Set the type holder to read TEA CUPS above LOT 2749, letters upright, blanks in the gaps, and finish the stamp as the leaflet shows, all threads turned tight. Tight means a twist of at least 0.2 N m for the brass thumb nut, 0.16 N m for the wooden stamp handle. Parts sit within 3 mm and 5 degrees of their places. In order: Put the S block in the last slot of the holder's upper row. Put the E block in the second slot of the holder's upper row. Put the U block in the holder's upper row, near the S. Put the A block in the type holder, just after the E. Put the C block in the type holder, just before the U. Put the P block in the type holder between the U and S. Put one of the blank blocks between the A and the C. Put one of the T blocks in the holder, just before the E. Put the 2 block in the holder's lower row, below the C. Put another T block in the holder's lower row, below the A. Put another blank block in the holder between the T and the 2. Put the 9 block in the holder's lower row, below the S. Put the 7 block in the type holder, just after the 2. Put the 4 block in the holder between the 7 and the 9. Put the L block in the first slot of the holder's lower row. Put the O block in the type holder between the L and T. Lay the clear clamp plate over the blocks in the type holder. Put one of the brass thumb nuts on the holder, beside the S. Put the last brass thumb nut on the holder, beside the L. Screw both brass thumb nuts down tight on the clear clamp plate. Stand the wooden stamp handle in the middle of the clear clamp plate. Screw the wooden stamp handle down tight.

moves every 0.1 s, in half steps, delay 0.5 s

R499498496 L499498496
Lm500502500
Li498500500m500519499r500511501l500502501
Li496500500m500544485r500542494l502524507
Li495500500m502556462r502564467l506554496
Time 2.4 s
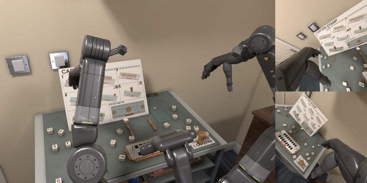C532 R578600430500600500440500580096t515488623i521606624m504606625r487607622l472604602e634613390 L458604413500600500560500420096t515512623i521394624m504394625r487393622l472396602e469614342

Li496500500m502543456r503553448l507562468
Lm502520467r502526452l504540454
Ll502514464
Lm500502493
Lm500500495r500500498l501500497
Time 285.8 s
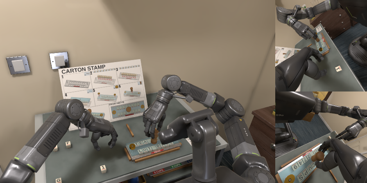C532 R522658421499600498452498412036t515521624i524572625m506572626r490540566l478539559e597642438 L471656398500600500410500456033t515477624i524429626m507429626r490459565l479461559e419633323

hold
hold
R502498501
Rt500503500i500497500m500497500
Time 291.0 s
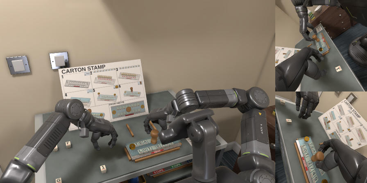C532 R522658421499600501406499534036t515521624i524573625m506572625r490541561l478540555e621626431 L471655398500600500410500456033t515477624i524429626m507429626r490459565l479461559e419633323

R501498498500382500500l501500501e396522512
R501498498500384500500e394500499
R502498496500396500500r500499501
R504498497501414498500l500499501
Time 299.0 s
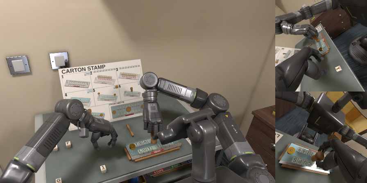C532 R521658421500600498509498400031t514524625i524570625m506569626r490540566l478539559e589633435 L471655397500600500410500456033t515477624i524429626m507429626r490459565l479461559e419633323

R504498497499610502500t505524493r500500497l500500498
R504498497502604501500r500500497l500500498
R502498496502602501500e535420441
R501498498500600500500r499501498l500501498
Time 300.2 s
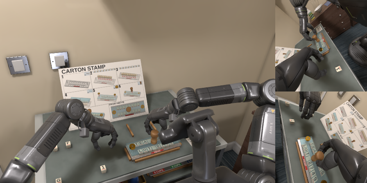C532 R522658421499600500420499560027t514526624i524569625m506567625r490541557l478541552e619597409 L471655397500600500410500456033t515477624i524429626m507429626r490459565l479461559e419633323

R500498500501546498500e451512518
R500498500501544498500e450516520
R500498500500546500500e449518522
R500498500500546500500e447522521
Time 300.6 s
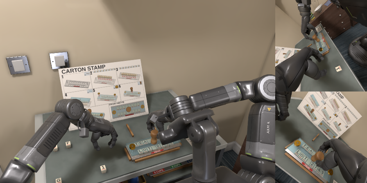C532 R522658421499600501456499590027t514525624i524568625m506567625r490542556l478542551e610596411 L471655397500600500410500456033t515477624i524429626m507429626r490459565l479461559e419633323

R500498500501544498500
R500498500501546498500
R500498500502546501500
R499498502502544501500
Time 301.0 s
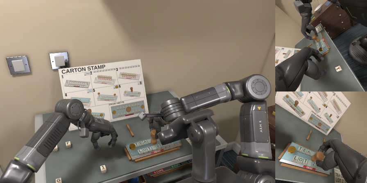C532 R522658421500600501488499599027t514525625i524568625m506567625r490542556l478542551e600599415 L471655397500600500410500456033t515477624i524429626m507429626r490459565l479461559e419633323

R499498502501544498500
R500498500501546498500
R502498501500546500500e464490478
R501498503500546500500
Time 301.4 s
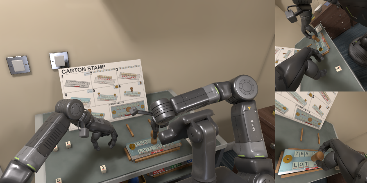C532 R522658420500600501517499599027t514525624i524568625m506567625r490542556l478542551e593599415 L471655397500600500410500456033t515477624i524429626m507429626r490459565l479461559e419633323

R501498503500544500500
R502498501500544500500
R502498501501540498500
R502498501501524498500
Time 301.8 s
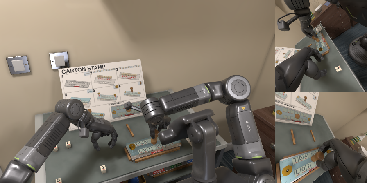C532 R522658420501600501551499586027t514525624i524568625m506567625r490542556l478542551e584598411 L471655397500600500410500456033t515477624i524429626m507429626r490459565l479461559e419633323

hold
R502498501500502500500
hold
hold
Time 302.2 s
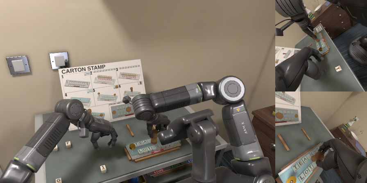C532 R522658420501600500573499569027t514525624i524568625m506567625r490542556l478542551e580598409 L471655397500600500410500456033t515477624i524429626m507429626r490459565l479461559e419633323

R502498501500496500500t504517496i499492498m500494498
R502498501500486500500t501504500i500498500m500498500
R501498503502448501500t500499500i500501500m500501500e530494506
R501498503502408501500t500499500i500501500m500502500
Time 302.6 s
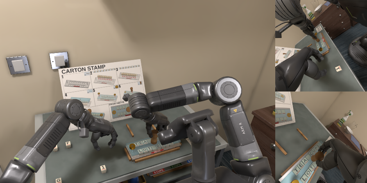C532 R522658420501600500580499560027t514526624i524568625m506567625r490542556l478542551e577598409 L471655397500600500410500456033t515477624i524429626m507429626r490459565l479461559e419633323

R504498500500388500500t500499500i500503500
R505498498500384500500t499499500i500503500m500502500e593520538
R504498500500384500500t499498499m500503500
R504498497500384500500m500502500e600548546
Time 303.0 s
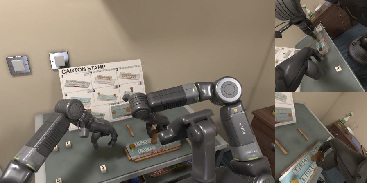C532 R522658421501600500575499567029t514524625i524569625m505567625r490542556l478542551e580597409 L471655397500600500410500456033t515477624i524429626m507429626r490459565l479461559e419633323

R503498499499386502500
R503498499499384502500r500499501l500499501
R504500500499388502500t501500500r500497503l500500503e573586542
R503498499499390502500t501501500m501501500r500498506l500498505
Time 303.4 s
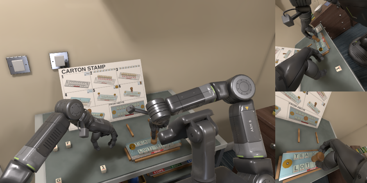C532 R521658421500600501502499600034t514521625i524571625m505570625r490542556l478542551e600601417 L471656398500600500410500456033t515477624i524429626m507429626r490459565l479461559e419633323

R503498499499396502500l500499503
R502498501499398502500r500500503l501498505
R502498501499396502500r500500502e485568531
R501498498499392502500r500500502l501499503
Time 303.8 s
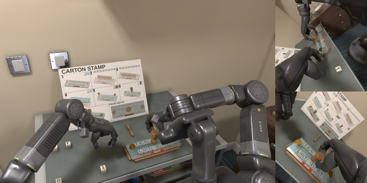C532 R522658421500600500427500568036t514520624i524572625m505571625r490542557l478541552e618617427 L471655397500600500410500456033t515477624i524429626m507429626r490459565l479461559e419633323

R501500498500390500500r500500502l500500502
R500500500500386500500r500500502e413544524
R500498500500384500500r500500502
R501498498500382500500e391514505
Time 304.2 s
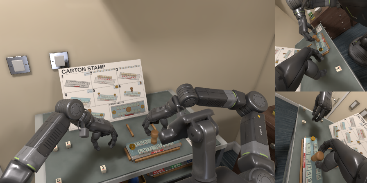C532 R522658421499600500400499499036t515521624i524572625m506572625r490540562l478539557e620632434 L471655397500600500410500456033t515477624i524429626m507429626r490459565l479461559e419633323

R502498496500392500500
R502498496501410498500
R504500497501424498500e429482486
R503500499501434498500e463438475
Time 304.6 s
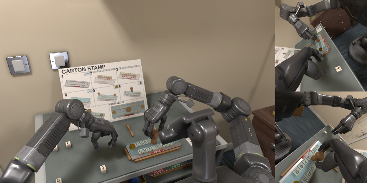C532 R522658421499600499432498426036t515521624i524572625m506572625r490540565l478539560e604642438 L471656398500600500410500456033t515477624i524429626m507429626r490459565l479461559e419633323

R503496499503460499500e481440480
R503496499503486499500
R504500500
hold
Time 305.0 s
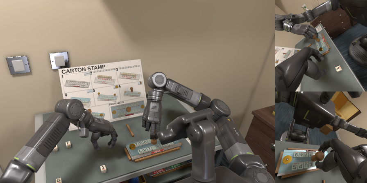C532 R521658421499600498499498400036t515521624i524572625m506572625r490540566l478539560e585641437 L471655397500600500410500456033t515477624i524429626m507429626r490459565l479461559e419633323

Rt500502500i500497500m500497500
R504498497500502500500t500504500i500495500m500495500
R503498499500506500500i500495500m500495500
R503498499500512500500t500504500i500495500m500497500
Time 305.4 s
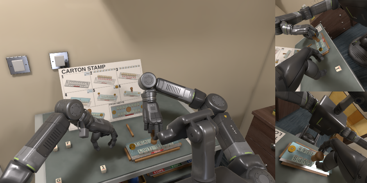C532 R521658421500600498523498403036t515521624i524572625m506572625r490540566l478539560e583634434 L471655397500600500410500456033t515477624i524429626m507429626r490459565l479461559e419633323

R503498499500520500500i500497500m500497499
R503498499500532500500t502512497i499493498m500493497r500501498l501500498e527498504
R502498501500540500500t503521494i498489496m499488495r500500497
R503498499502544501500t503523493i498488496m499488495l501500497
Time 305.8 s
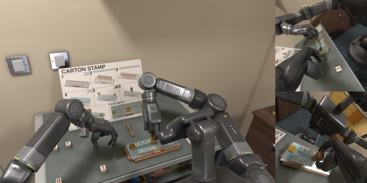C532 R522658421501600498522498403031t515523624i524569626m506570626r490540566l478539560e584634435 L471655397500600500410500456033t515477624i524429626m507429626r490459565l479461559e419633323

R503498499499546502500t503523493i498487496m499487495r500500497l501500497e545494504
R503498499499546502500m500487496r500500497
R503498499500546500500l500500498
R503498499500546500500r500500497l500500498
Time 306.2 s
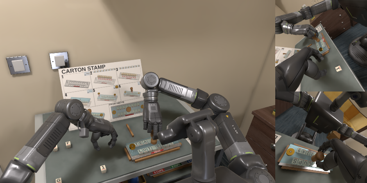C532 R522658421501600498508498400029t514524624i524568626m507569626r490540565l478539559e587634435 L471655397500600500410500456033t515477624i524429626m507429626r490459565l479461559e419633323

R502498501500544500500
R502498501499544502500r500501497l500501498e546486493
R503498499501546503500
R503498499502546501500
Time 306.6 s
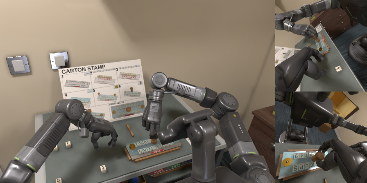C532 R522658421500600498471498404027t514526624i524568625m506568625r490540561l479539556e599632436 L471656398500600500410500456033t515477624i524429626m507429626r490459565l479461559e419633323

R502498501500544500500t505523493r499501499l500501498
R502498501500488500500e490502502
hold
Rt507523493r500501499l500501499
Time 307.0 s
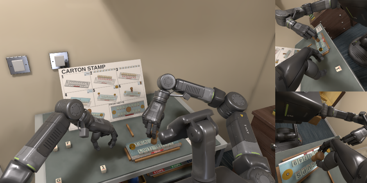C532 R522658421499600498441498419027t514526624i524567625m506568625r490540558l479540553e608630435 L471655397500600500410500456033t515477624i524429626m507429626r490459565l479461559e419633323

R504498497
hold
R504498497500504500500
R504498497500512500500
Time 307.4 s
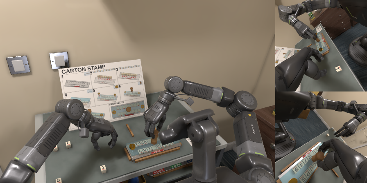C532 R522658421499600499434498424027t514526624i524567625m506567625r490541557l478541551e609629434 L471655397500600500410500456033t515477624i524429626m507429626r490459565l479461559e419633323

R505498498500518500500
R505498498499524502500
R503498499501528503500
R503498499502530501500
